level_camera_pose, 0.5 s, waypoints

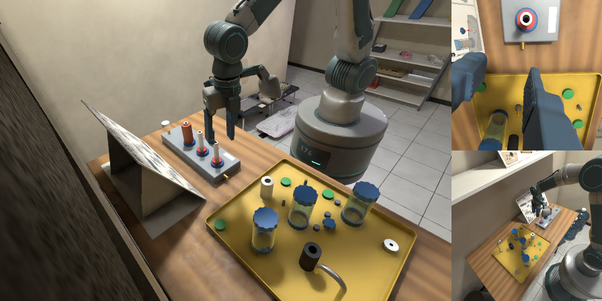R -8 370 521, -1 100 2, 91 0 41, 47. Base. Camera 569, -3 64 77, 100 4 0
R498592380499600502591500541047 B500500500

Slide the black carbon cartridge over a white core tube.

R527599342500600501591500541047
